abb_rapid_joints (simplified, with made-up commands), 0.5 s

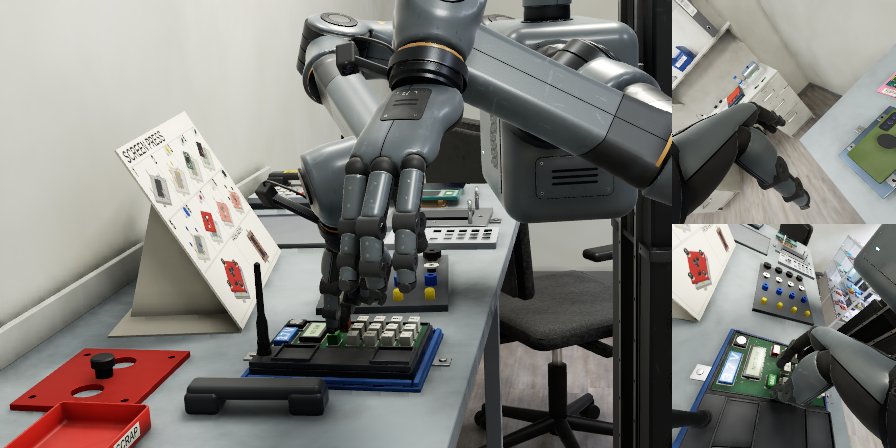R joints 106 -4 -88 84 115 -100 -132, 341 168 56, 21 1 -98, -48 -87 -12, 14, tips 16 25 124, 25 68 126, 6 44 74, -13 40 66. L joints -42 61 64 134 53 -105 61, 283 598 248, -2 2 -100, -39 -92 -1, 96, tips 17 13 122, 29 -106 123, 6 -107 125, -18 -107 121. Torso joints 636. Base. Camera 297 1381 460, 4 -97 -23, -100 -2 -6
T_ROB_R: MoveAbsJ [105.8,-4.1,-87.8,83.6,115.5,-99.6,-132.2], v10, fine, tool0;
T_ROB_R: g_MoveTo 13.7;
T_ROB_R: Set_thumb [16.3,25.5,123.9];
T_ROB_R: Set_index [25.4,67.9,125.5];
T_ROB_R: Set_middle [5.6,43.6,74.4];
T_ROB_R: Set_ring [-13.1,40.1,66.4];
T_ROB_L: MoveAbsJ [-42.0,60.9,64.4,133.6,53.0,-105.4,61.4], v10, fine, tool0;
T_ROB_L: g_MoveTo 96.0;
T_ROB_L: Set_thumb [16.9,12.6,122.0];
T_ROB_L: Set_index [29.1,-106.0,123.5];
T_ROB_L: Set_middle [5.6,-106.9,124.6];
T_ROB_L: Set_ring [-18.0,-107.0,121.0];
Set_torso [636.0];
Set_base [0.0,0.0,0.0];

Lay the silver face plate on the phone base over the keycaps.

T_ROB_R: MoveAbsJ [109.8,-2.4,-83.3,76.1,127.8,-107.2,-141.1], v150, fine, tool0;
T_ROB_R: Set_thumb [16.4,24.9,123.9];
T_ROB_R: Set_index [24.9,68.5,125.5];
T_ROB_R: Set_middle [5.6,43.6,74.5];
T_ROB_R: Set_ring [-13.2,40.2,66.1];
T_ROB_L: MoveAbsJ [-41.9,61.0,64.5,133.6,53.1,-105.5,61.4], v10, fine, tool0;
T_ROB_L: Set_thumb [16.8,12.6,122.0];
Set_torso [635.2];
